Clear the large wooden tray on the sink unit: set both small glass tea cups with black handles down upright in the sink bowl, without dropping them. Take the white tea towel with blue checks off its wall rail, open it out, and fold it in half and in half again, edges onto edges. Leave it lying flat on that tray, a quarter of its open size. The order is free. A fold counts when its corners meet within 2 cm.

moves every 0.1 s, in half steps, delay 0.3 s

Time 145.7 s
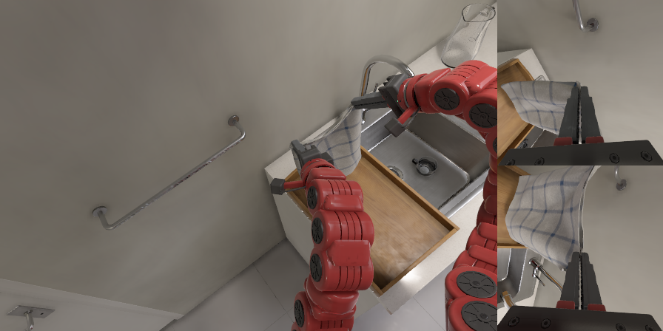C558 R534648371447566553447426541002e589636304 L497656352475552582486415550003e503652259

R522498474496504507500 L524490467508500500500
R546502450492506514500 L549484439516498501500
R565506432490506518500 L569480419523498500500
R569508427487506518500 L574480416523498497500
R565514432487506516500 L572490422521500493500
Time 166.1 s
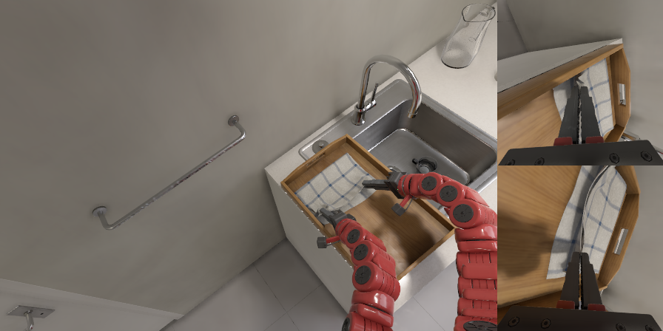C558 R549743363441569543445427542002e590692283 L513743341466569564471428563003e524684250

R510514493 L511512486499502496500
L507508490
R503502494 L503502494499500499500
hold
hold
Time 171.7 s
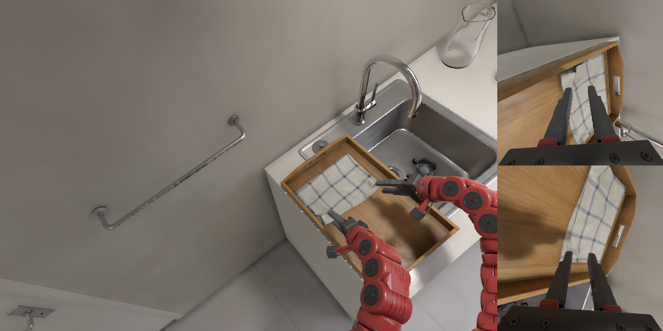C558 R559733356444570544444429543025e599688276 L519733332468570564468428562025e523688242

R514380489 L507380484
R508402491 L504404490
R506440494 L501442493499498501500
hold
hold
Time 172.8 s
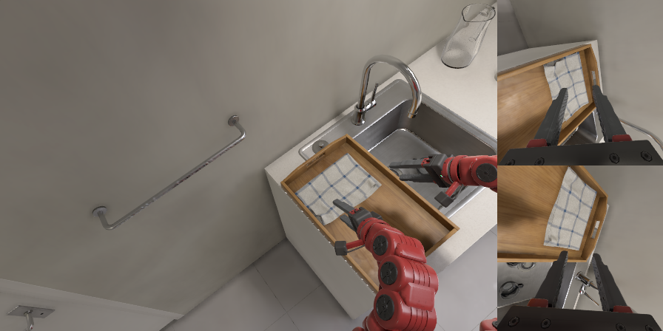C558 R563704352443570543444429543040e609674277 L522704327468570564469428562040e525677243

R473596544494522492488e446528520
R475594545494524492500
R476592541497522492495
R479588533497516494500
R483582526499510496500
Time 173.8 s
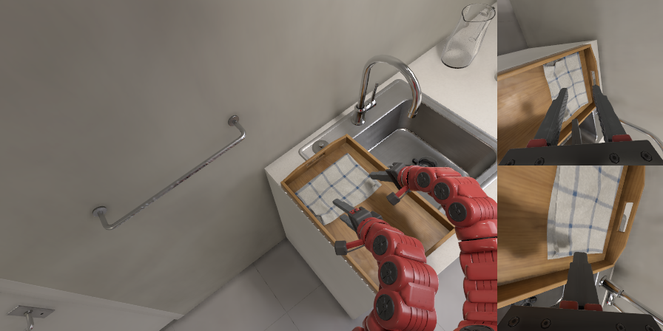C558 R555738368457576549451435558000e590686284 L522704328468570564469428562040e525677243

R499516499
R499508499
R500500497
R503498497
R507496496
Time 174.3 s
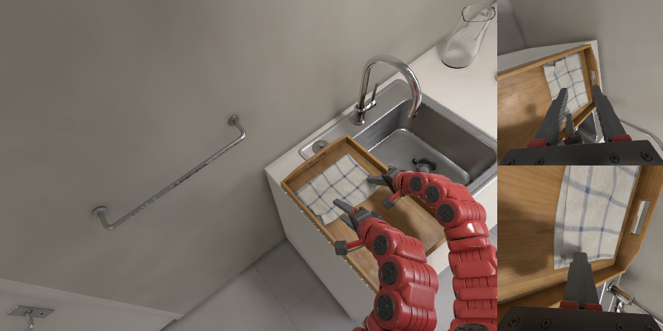C558 R554747369458576550451435558000e587690285 L522704328468569564469428562040e525677243

R507496496
R507496496
R507498496
R506498494
hold
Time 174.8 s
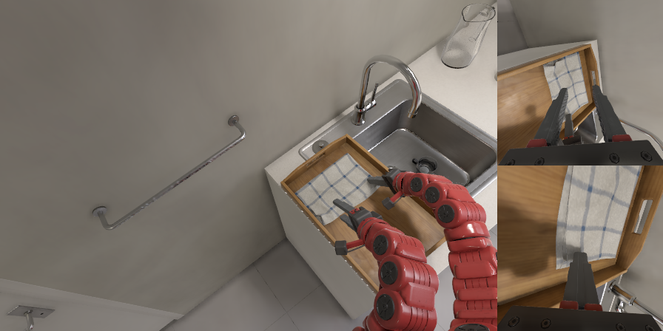C558 R555747369459576550451435558000e587690285 L522704328468570564469428562040e525677243

hold
hold
R500498497
R501502499
hold
hold
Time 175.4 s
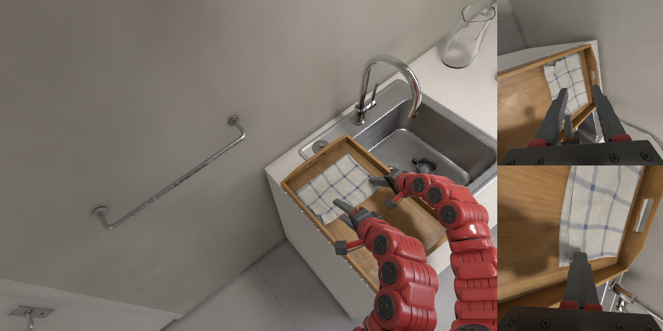C558 R556747368459576550451435558000e587690284 L522704328468570564469428562040e525677243

R500498497
R503498494
hold
R506496494
R506496494
R506496494
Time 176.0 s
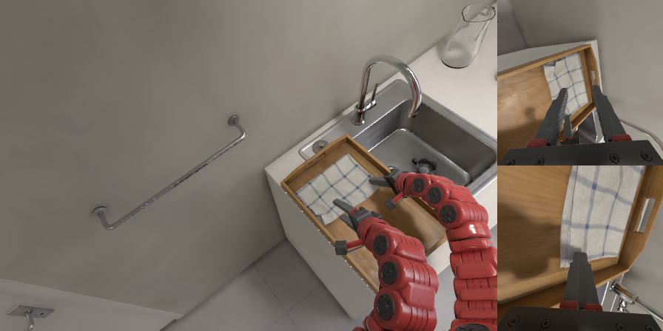C558 R556748368459576550451435558000e587690284 L522704328468570564469428562040e525677243

hold
hold
hold
R501482493
R503464491499500501510
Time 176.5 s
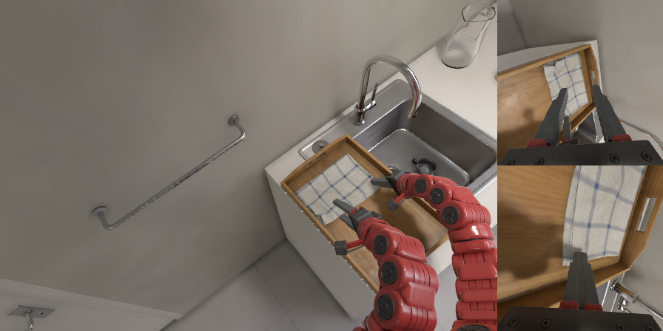C558 R557748368459576550451435558000e588691283 L522704328468570564469428562040e525677243

R507442487
R511428483500500500521
R514416477
R515406473500498500511
R520400469
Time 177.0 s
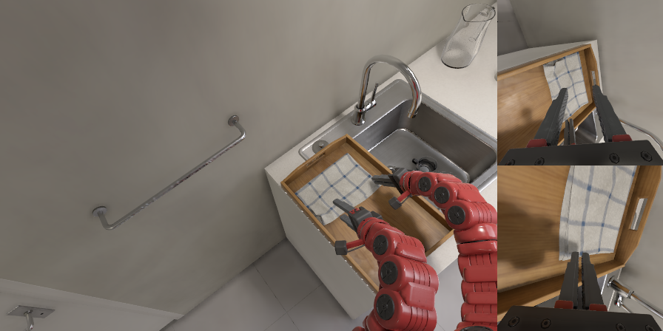C558 R558742366459576549451436559012e590689283 L522704328468570564469428562040e525677243

R521396467499500501510
R522394466e545444488
R521400467e542444491
R514430474
hold
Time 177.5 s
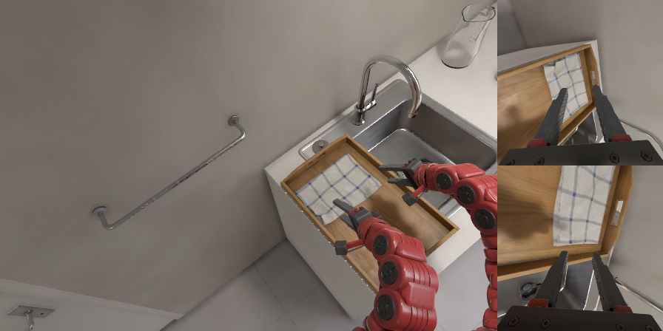C558 R562721361459577550451436559040e599680279 L522704328468570564468428562040e525677243

R500486494
R497494497500498500500
hold
R500496497
hold
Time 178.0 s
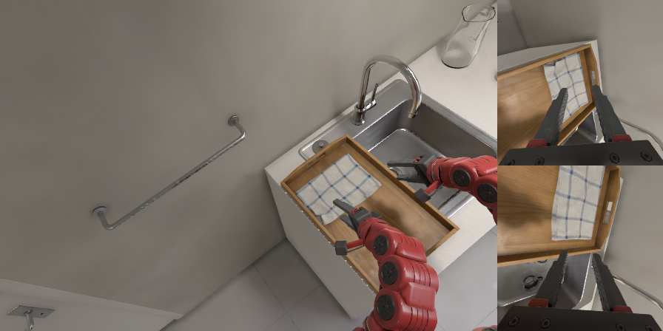C558 R564711357459577549451436559040e605672277 L522704328468570564469428562040e525677243

hold
hold
hold
hold
hold
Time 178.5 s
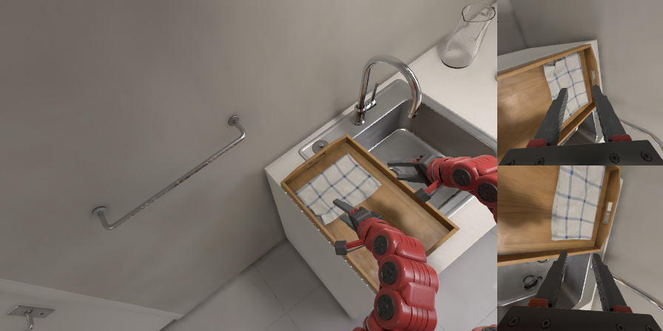C558 R564711357459577549450436559040e605672277 L522704328468569564469428562040e525677243

hold
hold
hold
hold
hold
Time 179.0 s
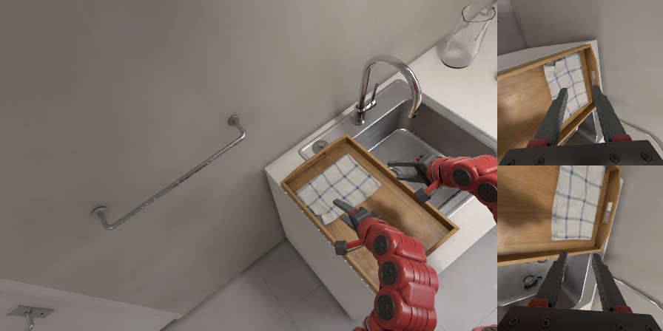C558 R564711357459577549450436559040e605672277 L522704328468570564469428562040e525677243

done
